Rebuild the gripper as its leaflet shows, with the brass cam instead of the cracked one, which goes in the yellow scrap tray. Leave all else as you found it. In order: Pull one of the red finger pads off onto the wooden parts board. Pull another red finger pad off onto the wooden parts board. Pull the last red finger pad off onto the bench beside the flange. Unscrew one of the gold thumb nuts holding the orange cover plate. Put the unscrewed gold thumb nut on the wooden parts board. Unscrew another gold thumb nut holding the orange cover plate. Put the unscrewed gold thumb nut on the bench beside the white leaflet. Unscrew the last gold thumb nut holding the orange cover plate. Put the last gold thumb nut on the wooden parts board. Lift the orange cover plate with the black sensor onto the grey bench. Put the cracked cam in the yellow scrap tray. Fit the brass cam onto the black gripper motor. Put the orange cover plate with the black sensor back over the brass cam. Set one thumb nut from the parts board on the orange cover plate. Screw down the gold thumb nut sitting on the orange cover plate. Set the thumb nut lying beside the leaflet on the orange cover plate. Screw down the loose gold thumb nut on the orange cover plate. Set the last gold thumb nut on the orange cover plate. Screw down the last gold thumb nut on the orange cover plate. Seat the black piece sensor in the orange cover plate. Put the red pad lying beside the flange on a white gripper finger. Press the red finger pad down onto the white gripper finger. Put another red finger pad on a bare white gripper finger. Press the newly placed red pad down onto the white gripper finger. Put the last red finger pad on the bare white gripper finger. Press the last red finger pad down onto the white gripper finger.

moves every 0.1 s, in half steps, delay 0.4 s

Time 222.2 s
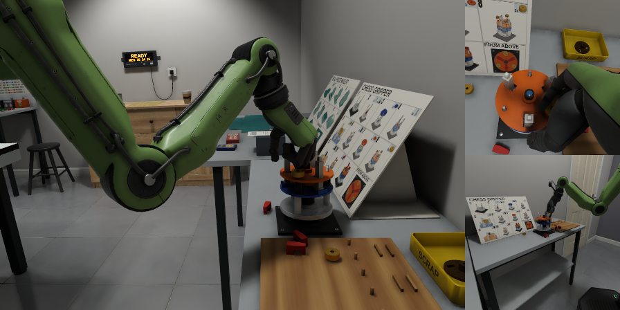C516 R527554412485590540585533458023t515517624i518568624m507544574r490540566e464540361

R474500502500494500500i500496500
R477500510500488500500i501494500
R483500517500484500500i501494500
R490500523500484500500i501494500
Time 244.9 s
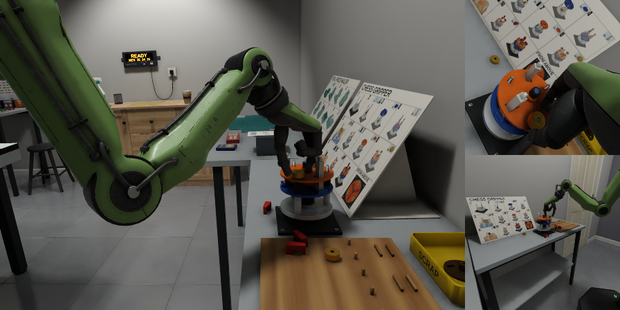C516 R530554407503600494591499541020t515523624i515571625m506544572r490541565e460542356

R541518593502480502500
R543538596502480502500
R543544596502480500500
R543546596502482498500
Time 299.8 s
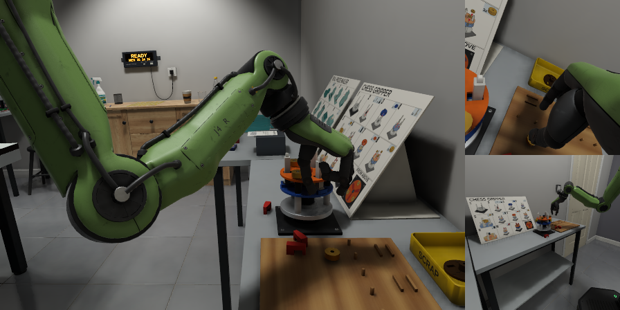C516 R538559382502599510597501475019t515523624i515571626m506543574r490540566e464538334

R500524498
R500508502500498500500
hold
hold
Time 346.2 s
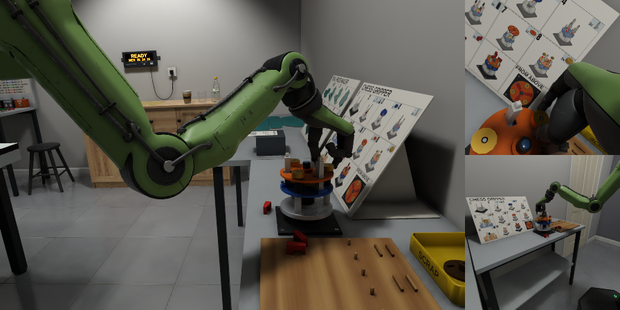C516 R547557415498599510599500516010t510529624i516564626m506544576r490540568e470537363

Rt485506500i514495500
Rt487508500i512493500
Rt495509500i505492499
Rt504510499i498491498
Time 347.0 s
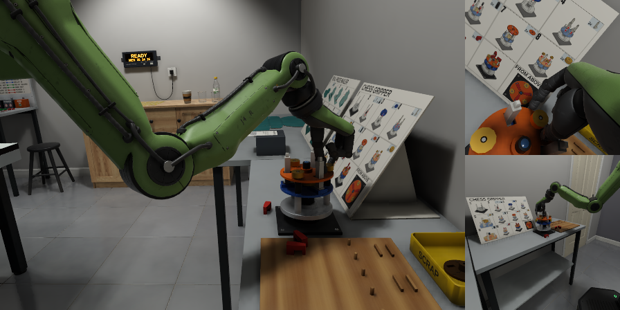C516 R547557415498599510599500516004t499533625i531560626m506544576r490540568e470537363

Rt510505499i494495498
Rt511505498i493495497
Rt511506498i493495497
Rt511507497i493494497
Rt511508498
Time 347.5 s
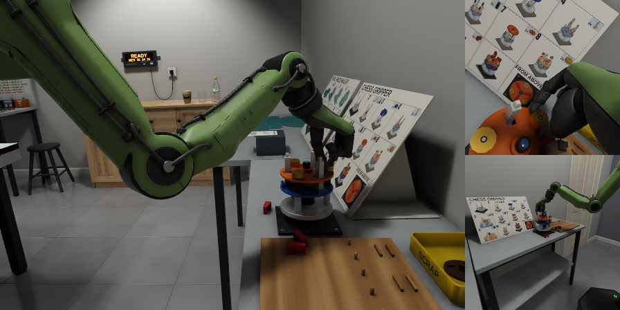C516 R547557415498599510599500516002t502534624i528558625m506544576r490540568e470537363

Rt511508498i496492498
Rt507498500i497502500
Rt506496500i497504500
Rt505495500i499505500
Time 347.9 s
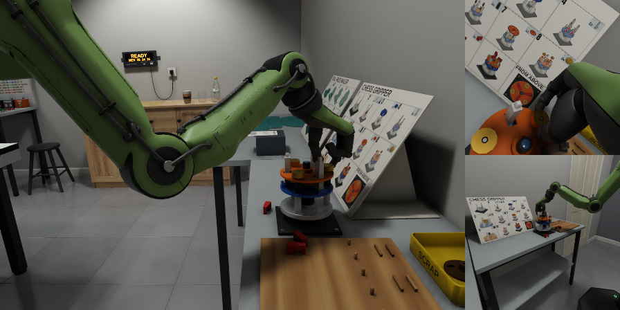C516 R547557415498599510599500516007t507531624i520562625m506544576r490540568e470537363

Rt498497500i502503500
Rt491499500i508501500
Rt486504500i513496500
Rt486507500i514493500
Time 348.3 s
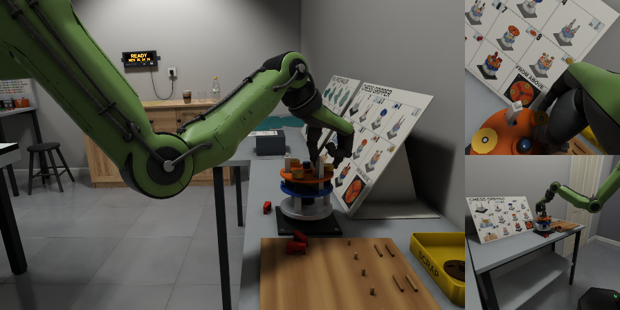C516 R547557415498599510599500516012t514527624i516566626m506544576r490540568e470537363

Rt492508500i508492500
Rt500509500i500492499
Rt507511500i495490498
Rt508510499i494490497
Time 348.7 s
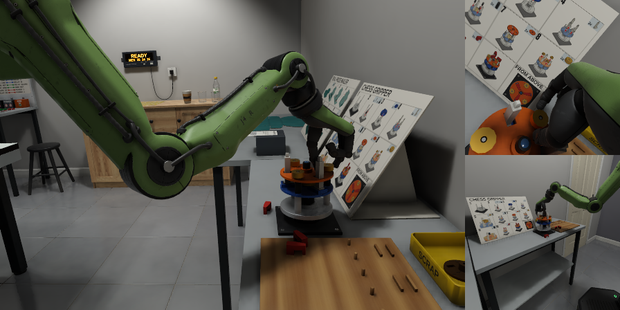C516 R547557415498599510599500516015t507525624i523568626m506544576r490540568e470537363

Rt509506500i496493498
Rt509505499i495494498
Rt510505499
Rt511505498i494495497
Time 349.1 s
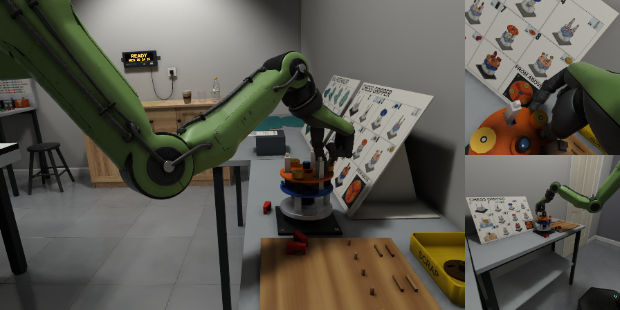C516 R547557415498599510599500516002t501534624i529558625m506544576r490540568e470537363

Rt511506498i493495497
Rt511507498i493494497
Rt511507498i494493498
Rt511508498i496492498
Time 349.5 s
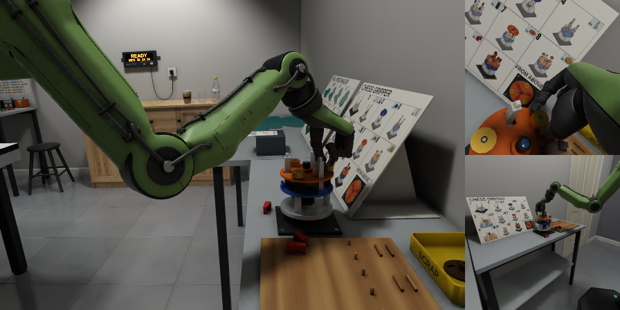C516 R547557415498599510599500516003t503533624i527559626m506544576r490540568e470537363

Ri497492498
Rt506497500i497503500
Rt505494500i498506499
Rt503495500i500505499
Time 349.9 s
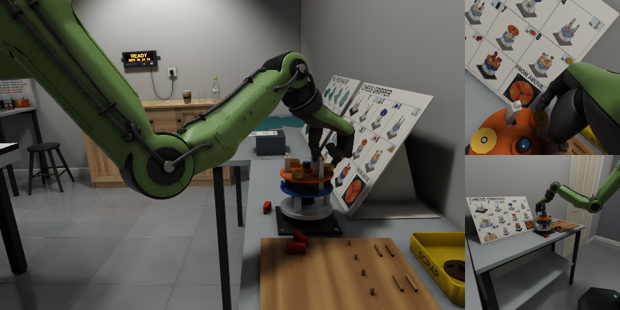C516 R547557415498599510599500516008t508530624i519563625m506544576r490540568e470537363

R500500498t495498500i506502500
Rt488502500i511498500
Rt485506500i514494500
Rt489508500i510492500
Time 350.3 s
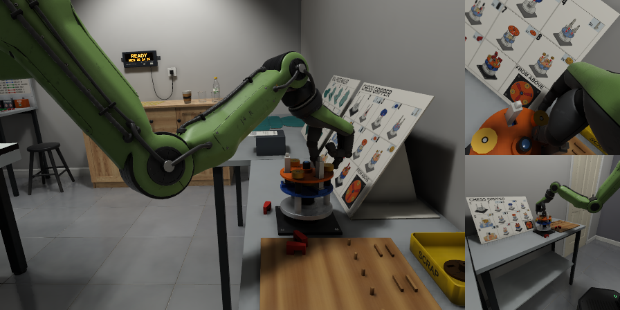C516 R547557415498599510599500516013t514527624i516566626m506544576r490540568e470537363

Rt497509500i504492500
Rt505510500i497490499
Rt508511499i494490497
Rt509506500i495493498
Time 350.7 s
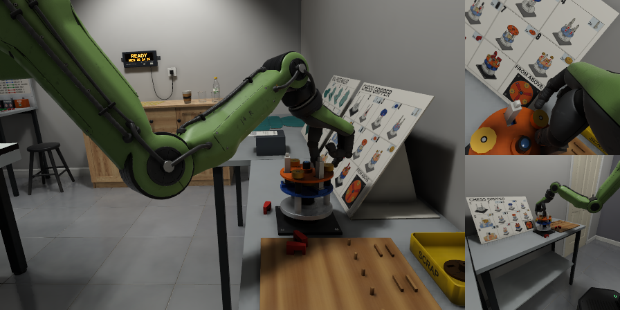C516 R547557415498599510599500516014t504526624i526566625m506544576r490540568e470537363

Ri495494498
Rt509505499i495495498
Rt510505498i494495497
Rt512505498i494495497
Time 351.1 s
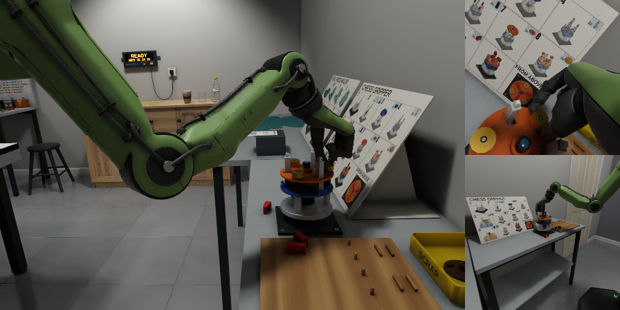C516 R547557415498599510599500516001t501535624i528558625m506544576r490540568e470537363

Rt511506498i493494497
Rt511507498i494494498
Rt511508498i495493498
hold
Rt507498500i497502500
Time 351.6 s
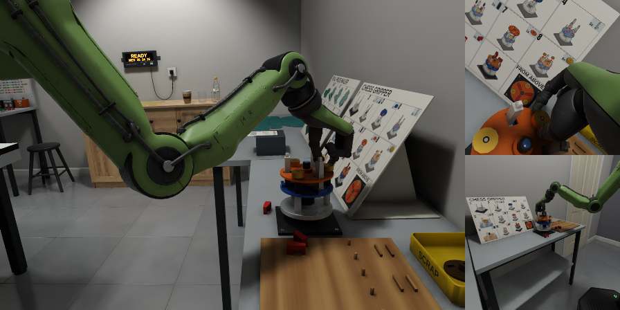C516 R547557415498599510599500516005t505532624i524561625m506544576r490540568e470537363

Rt506495500i498505500
Rt504495500i498505500
Rt497497500i503503500
Rt490500500i509500500
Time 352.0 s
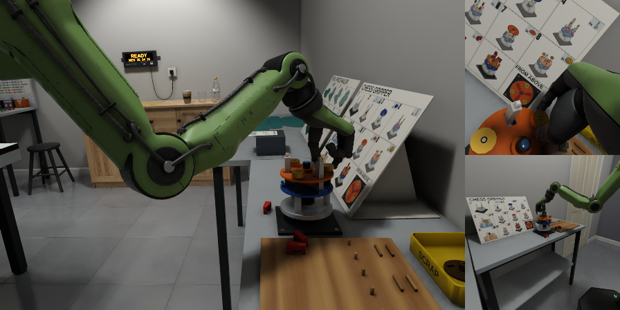C516 R547557415498599510599500516009t510530624i517563626m506544576r490540568e470537363

Rt486505500i514495500
Rt486508500i513493500
Rt493508500i506492499
Rt502509499i499491498
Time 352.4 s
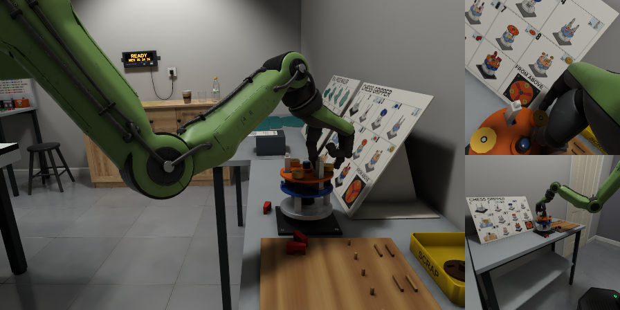C516 R547557415498599510599500516016t514525624i516568626m506544576r490540568e470537363

Rt508511499i494490497
Rt510507500
hold
Rt509505499i496494498
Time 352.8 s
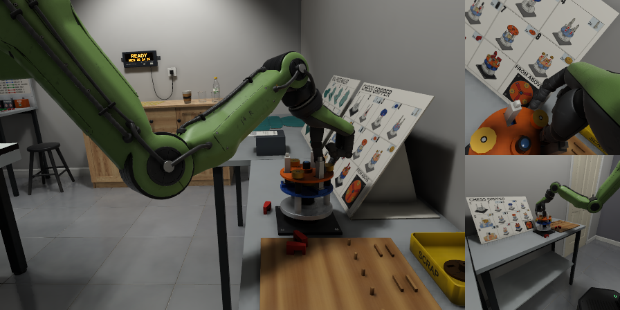C516 R547557415498599510599500516007t498531625i531562626m506544576r490540568e470537363

Rt510505499i495494498
Rt511505499i494495498
Rt511506498i493495498
Rt511507498i493494498
